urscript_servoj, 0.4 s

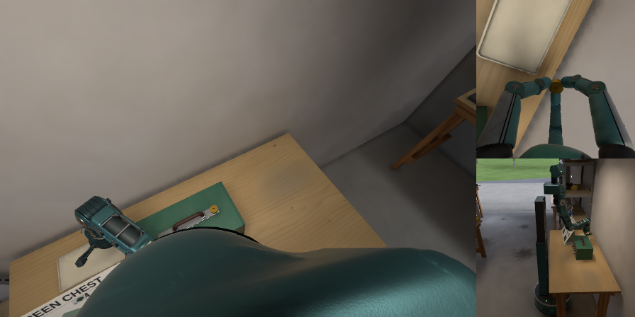R joints -33 19 82 17 -99 22, 478 302 111, 51 36 -78, 83 4 56, 19, tips 0 -17 152, 16 10 151, -15 8 152. Torso joints 845. Base. Head -26 57. Camera 93 -30 876, 49 -23 -84, -43 -90 0
servoj([-0.5765, 0.3231, 1.4339, 0.2991, -1.7318, 0.3768])
rq_move(222)
set_thumb([0.000, -0.017, 0.152])
set_index([0.016, 0.010, 0.151])
set_middle([-0.015, 0.008, 0.152])
set_torso([0.845])
set_base([0.000, 0.000, 0.0000])
set_head([-0.4471, 1.0010])

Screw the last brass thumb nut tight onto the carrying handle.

servoj([-0.5568, 0.2964, 1.5293, 0.1238, -1.8004, -0.1136])
rq_move(248)
set_thumb([0.000, 0.005, 0.140])
set_index([-0.009, -0.005, 0.135])
set_middle([0.012, -0.008, 0.133])
set_base([0.000, 0.000, 0.0003])
